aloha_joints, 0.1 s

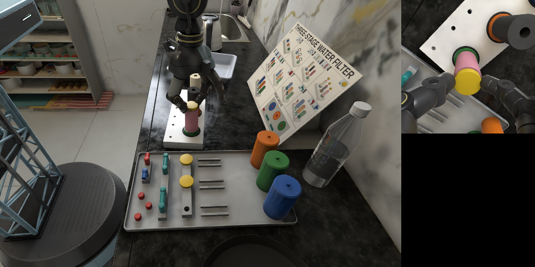R joints 11 39 2 113 3 27 -48, 656 -96 141, 2 4 -100, 81 58 3, 30, tips 0 -28 175, 30 95 176, 0 25 177, -30 94 177. Torso joints 625. Base. Camera 618 -618 516, 9 72 -69, 99 -10 3
[0.198, 0.681, 0.027, 1.975, 0.046, 0.477, -0.844, 0.20, 0.000, -0.028, 0.175, 0.030, 0.095, 0.176, 0.000, 0.025, 0.177, -0.030, 0.094, 0.177, 0.625, 0.000, 0.000, 0.000]

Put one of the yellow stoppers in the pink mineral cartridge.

[0.199, 0.681, 0.028, 1.976, 0.046, 0.474, -0.845, 0.10, 0.000, -0.025, 0.174, 0.030, 0.095, 0.176, 0.000, 0.019, 0.176, -0.030, 0.094, 0.177, 0.624, 0.000, 0.000, 0.000]
